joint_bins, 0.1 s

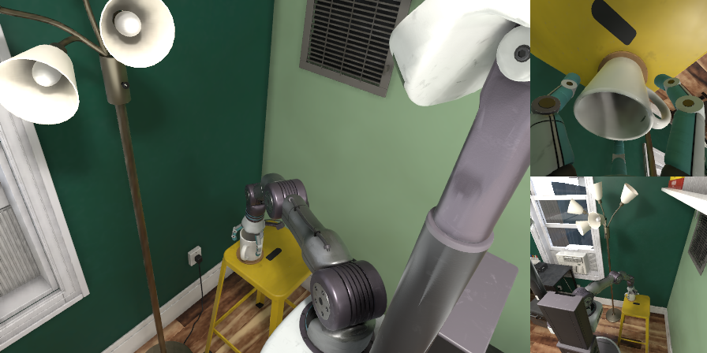R joints 30 87 46 39 -126, 507 -259 723, 12 -7 -99, -10 99 -8, 99, tips 0 -58 124, 48 28 123, -48 28 124. Torso joints 645. Camera -77 435 1653, 50 -63 -59, -75 -65 6

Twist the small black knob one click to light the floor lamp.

128 128 129 128 128 212 128 128 128 128 128 128 128 128 128 128
